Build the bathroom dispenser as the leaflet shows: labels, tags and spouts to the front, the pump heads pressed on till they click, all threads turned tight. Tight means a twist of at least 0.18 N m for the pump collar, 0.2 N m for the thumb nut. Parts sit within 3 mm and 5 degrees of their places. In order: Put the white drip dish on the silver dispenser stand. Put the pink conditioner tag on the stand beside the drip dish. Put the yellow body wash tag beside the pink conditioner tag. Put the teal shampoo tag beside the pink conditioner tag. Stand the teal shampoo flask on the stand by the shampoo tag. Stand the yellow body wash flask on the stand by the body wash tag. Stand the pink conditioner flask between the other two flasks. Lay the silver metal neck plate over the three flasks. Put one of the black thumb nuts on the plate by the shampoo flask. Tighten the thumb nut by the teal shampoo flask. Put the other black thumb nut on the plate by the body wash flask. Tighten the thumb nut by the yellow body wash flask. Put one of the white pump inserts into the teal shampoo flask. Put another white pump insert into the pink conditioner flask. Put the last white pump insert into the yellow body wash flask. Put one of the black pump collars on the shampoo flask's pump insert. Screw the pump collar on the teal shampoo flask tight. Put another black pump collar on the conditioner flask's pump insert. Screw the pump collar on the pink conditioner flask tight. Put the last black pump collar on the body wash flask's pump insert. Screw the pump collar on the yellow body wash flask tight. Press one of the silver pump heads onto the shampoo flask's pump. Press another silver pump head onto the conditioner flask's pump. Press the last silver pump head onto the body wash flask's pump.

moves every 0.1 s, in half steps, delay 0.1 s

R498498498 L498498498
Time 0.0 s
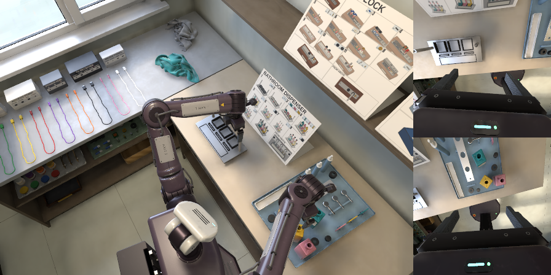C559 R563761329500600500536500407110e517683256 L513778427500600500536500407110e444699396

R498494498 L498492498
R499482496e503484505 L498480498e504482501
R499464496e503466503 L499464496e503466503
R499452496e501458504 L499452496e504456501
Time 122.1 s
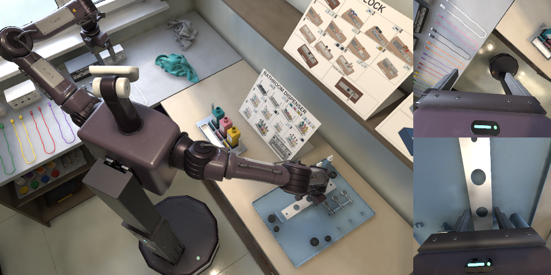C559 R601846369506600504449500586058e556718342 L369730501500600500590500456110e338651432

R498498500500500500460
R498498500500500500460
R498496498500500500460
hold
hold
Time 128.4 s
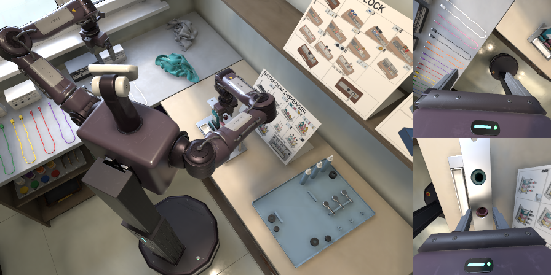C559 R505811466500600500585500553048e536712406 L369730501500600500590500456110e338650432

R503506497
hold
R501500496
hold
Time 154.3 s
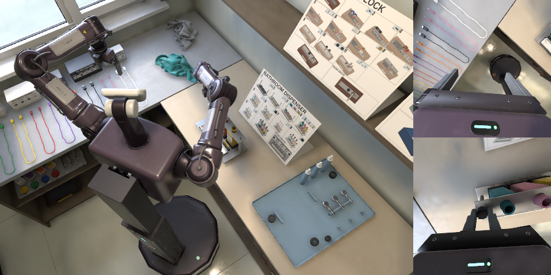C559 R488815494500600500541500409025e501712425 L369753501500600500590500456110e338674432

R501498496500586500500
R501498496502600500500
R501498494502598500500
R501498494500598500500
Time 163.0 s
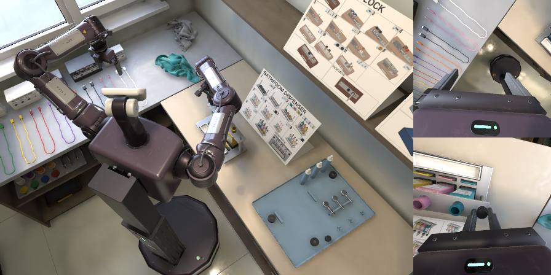C559 R488815495500600500441500581025e506724425 L369753501500600500590500456110e338674431

R497498493500598500500e493504505
R497498493500598500500e489496504
R497498493500600500500
R497498493500600500500e493506505
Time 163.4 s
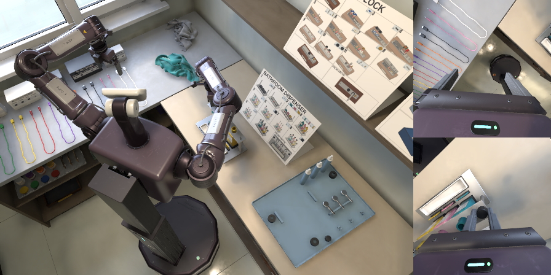C559 R488815494501600500513500599025e506725425 L369753501500600500590500456110e338674431

R497498495500598500500e493498505
R497498495502598500500e491498502 Le506500510
R497498495502600500500
R499498496500600500500e493502505
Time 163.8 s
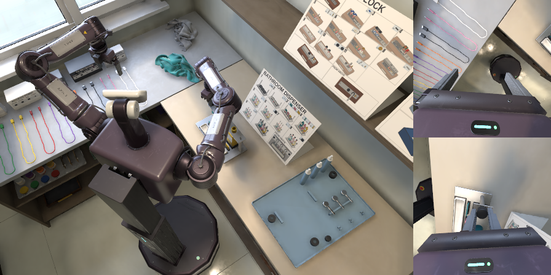C559 R488815494501600500579500562025e506725425 L369752501500600500590500456110e338674431

R499498496500592500510 Le506500510
R499498496500556500506
hold
R499498496502502500500
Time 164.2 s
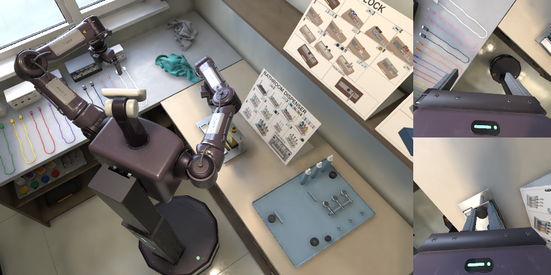C559 R488815494500600500599500512025e506725425 L369753501500600500590500456110e338674432

hold
hold
hold
hold
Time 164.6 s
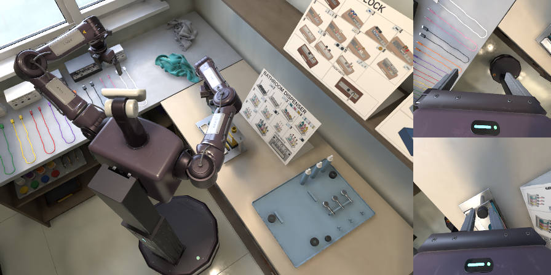C559 R488815494500600500599500512031e506725425 L369753501500600500590500456110e338674432

R501498496500458500500
R501498496500414500500
R501498496500402500500e487478503
R501498496500400500500
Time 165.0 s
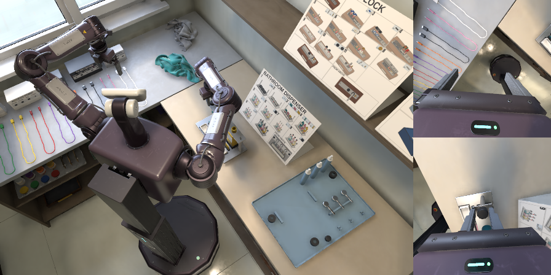C559 R488815494500600500580500559031e506722425 L369753501500600500590500456110e338674432

R501498496500400500500
R501498496500402500500
R503498497500402500500e489490502
R501498496500400500500e493502503
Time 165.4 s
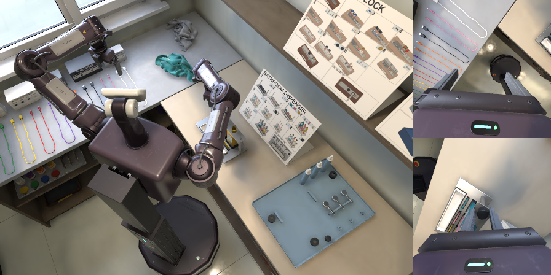C559 R488815494500600500516500599031e504717425 L369753501500600500590500456110e338674432

R501498496500400500500e493504503
R501498496500402500500e498504502
R501498496500400500500e498504502
R501498494500400500500e493506503
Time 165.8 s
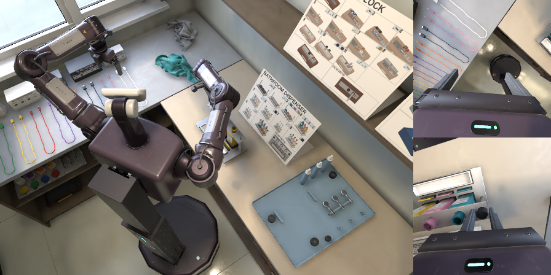C559 R488815494500600500442500582031e504717425 L369753501500600500590500456110e338674432

R501498496500400500500e493504503
R501498496500402500500e493504503
R501498496500402500500e493504503
R501500496500400500500e493506503
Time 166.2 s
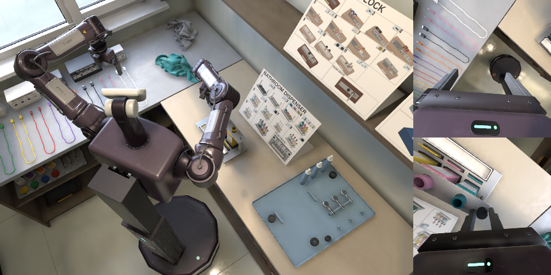C559 R488815494501600500402501519031e504717425 L369753501500600500590500456110e338674432

R501500496500400500500e493506503
R501498496500400502500e493506503
R501498496500400502500e493504503
R503498497502402500500e493504503
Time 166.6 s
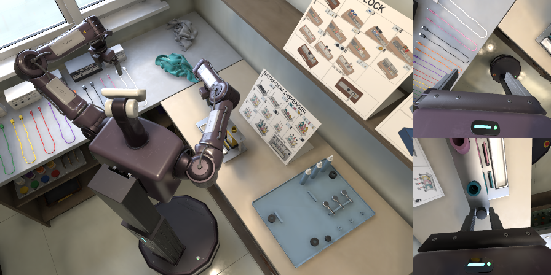C559 R488815494500600500417500444031e504717425 L369753501500600500590500456110e338674432

R501498496502402500500e493504503
R501498496500400500500e493506503
R501498496500400500500e493506503
R501498496500400500500
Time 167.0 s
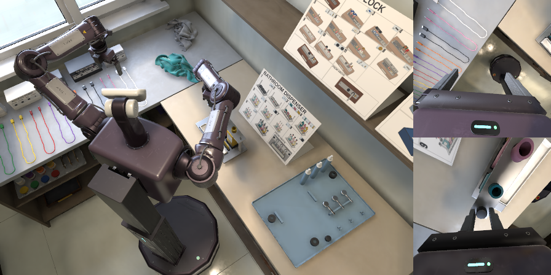C559 R488815494500600500479500402031e504717425 L369753501500600500590500456110e338674432

R501498496500400500500
R501498496500408500500
R501498496500444500500
R501498496500482500500
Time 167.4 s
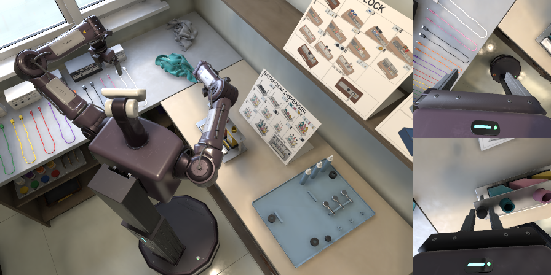C559 R488815494500600500541500409031e502713425 L369753501500600500590500456110e338674432

hold
R501500496500500500469
hold
R501498496
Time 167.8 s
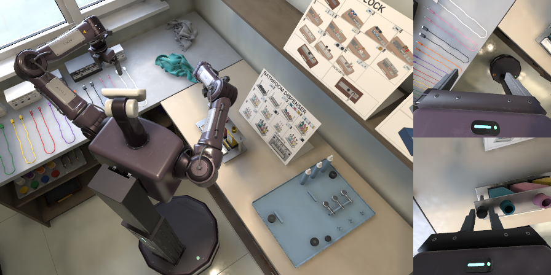C559 R488815494500600500542500409031e502713425 L369753501500600500590500456110e338674432

hold
hold
hold
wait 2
R501498496500544500500e505524503
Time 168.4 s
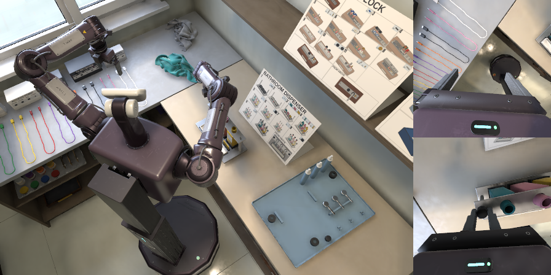C559 R488815494500600500542500409025e502713425 L369753501500600500590500456110e338674432

R501498496500586500500
R501498496500600500500
R501498494502600500500
R501498494502598500500
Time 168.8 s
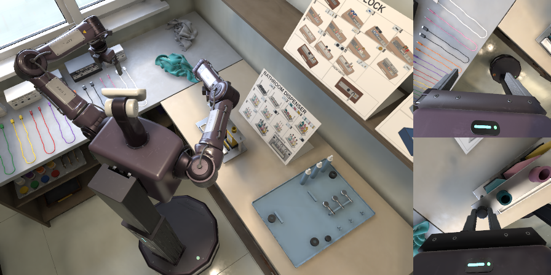C559 R488815494500600500481500402025e504719425 L369753501500600500590500456110e338674432

R501498494500598500500
R501498494500600500500
R502498492500600500500
R502498492500600500500e497514503
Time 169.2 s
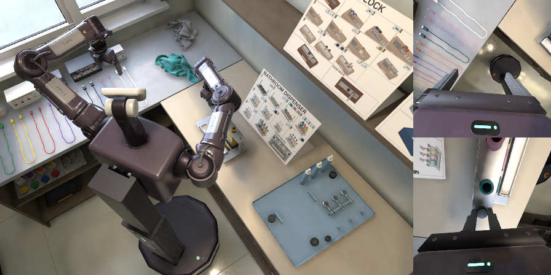C559 R488815495500600500418500443025e506724425 L369753501500600500590500456110e338674431

R500498492500600500500e491506502
R500498492500598500500e495506505
R500498492500598500500e493504505
R500498492500600500500e493502505
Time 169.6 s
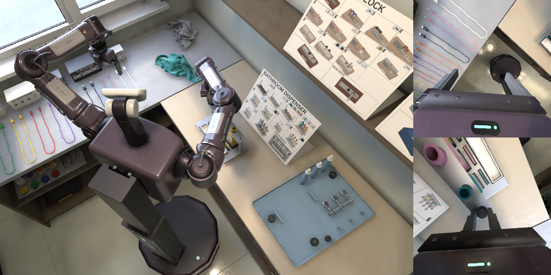C559 R488815495500600500401500516025e506724425 L369753502500600500590500456110e338673431

R498498491500600500500e493504505
R498498491500598500500e489506502
R498498491500598500500e487504501
R497498493500598500500e490504506
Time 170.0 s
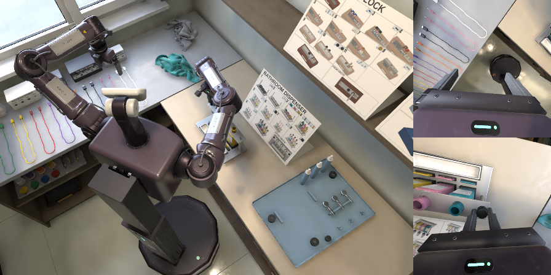C559 R488815495500600500441500580025e506725425 L369753501500600500590500456110e338674431

R497498493500600502500e491502504
R497498493500600502500e491500504
R497496493500598500500e491502504
R497496493500598500500e493506505
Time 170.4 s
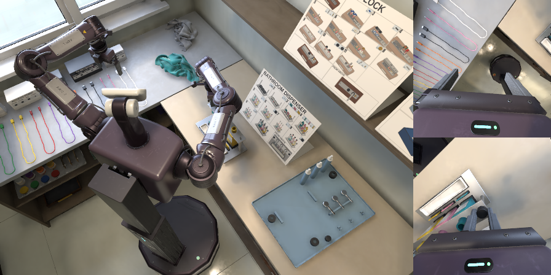C559 R488815494500600500514500599025e506724425 L369753501500600500590500456110e338674432

R497496495500600500500e490504506
R497496495500602500500e487502505
R499496496500602500500e491502504
R499498494502602502500e493504503 Le506498510
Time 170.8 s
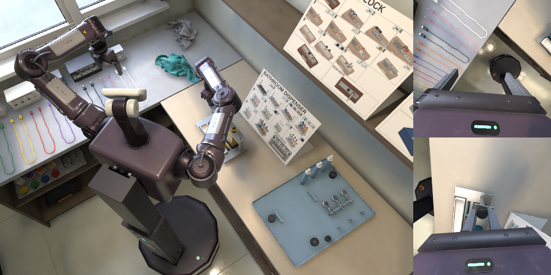C559 R488815494501600500578500562026e506724425 L369753501500600500590500456110e338674431

R499498494502594500500
R499498494500560500500e489504504
hold
hold
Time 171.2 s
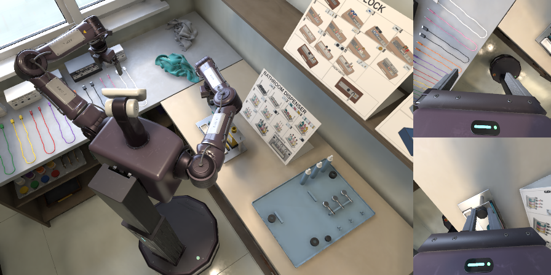C559 R488815494500600500599500513025e506724425 L369753501500600500590500456110e338674432

hold
R499498496500502500510
R499498496500502500507
hold
hold
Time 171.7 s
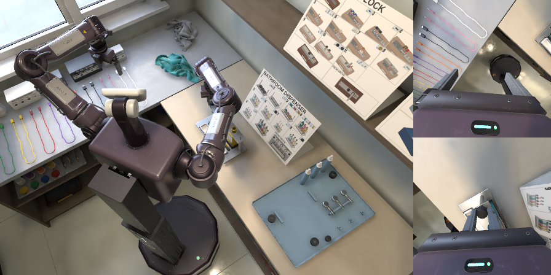C559 R488815494500600500599500512035e506724425 L369753501500600500590500456110e338674432

hold
hold
hold
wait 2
R501480496
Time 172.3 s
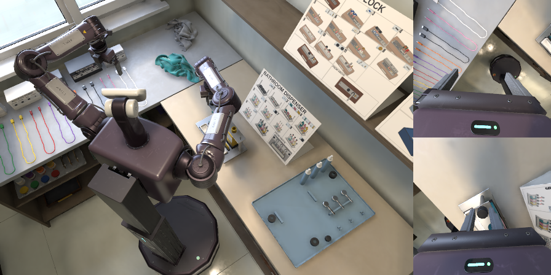C559 R488815494501600500599500512032e506724425 L369753501500600500590500456110e338674432

R507464489500500500507e507468495
R527460461500496500500e548456478
R550464431500492500500e583450457
R570476409500492502500e599456440
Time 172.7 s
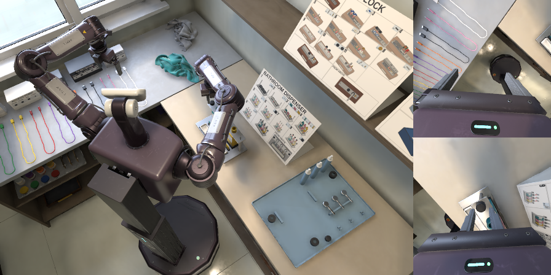C559 R491808489501600500599499514032e517715419 L369753502500600500590500456110e338674432

R579488397500492502500e603472427
R579494393500490500500e594480419
R579496395500486500500
R579498397498480500500
